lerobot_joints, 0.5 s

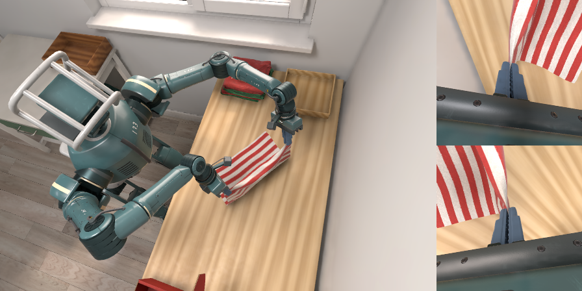R joints 125 8 -116 101 -85 63 27, 475 18 160, 44 1 -90, 80 -46 38, 2. L joints 92 47 -79 70 -82 80 -95, 607 284 163, 26 -31 -91, -84 40 -37, 2. Torso joints 288. Base. Camera 661 -157 1045, -30 33 -89, 90 42 -14
{"right_j1.pos": 125.1, "right_j2.pos": 8.2, "right_j3.pos": -116.1, "right_j4.pos": 101.1, "right_j5.pos": -85.1, "right_j6.pos": 63.5, "right_j7.pos": 27.1, "right_grip.pos": 2, "left_j1.pos": 91.8, "left_j2.pos": 47.2, "left_j3.pos": -79.5, "left_j4.pos": 70.0, "left_j5.pos": -81.8, "left_j6.pos": 80.4, "left_j7.pos": -94.8, "left_grip.pos": 2, "t1.pos": 288.5, "forward.pos": 0.0, "left.pos": 0.0, "turn_left.pos": 0.0}

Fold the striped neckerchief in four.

{"right_j1.pos": 125.7, "right_j2.pos": 6.4, "right_j3.pos": -116.8, "right_j4.pos": 103.7, "right_j5.pos": -86.2, "right_j6.pos": 61.8, "right_j7.pos": 31.8, "right_grip.pos": 1, "left_j1.pos": 89.8, "left_j2.pos": 50.8, "left_j3.pos": -79.0, "left_j4.pos": 73.7, "left_j5.pos": -80.7, "left_j6.pos": 79.0, "left_j7.pos": -95.3, "left_grip.pos": 0, "t1.pos": 289.9, "forward.pos": 0.0, "left.pos": 0.0, "turn_left.pos": 0.0}
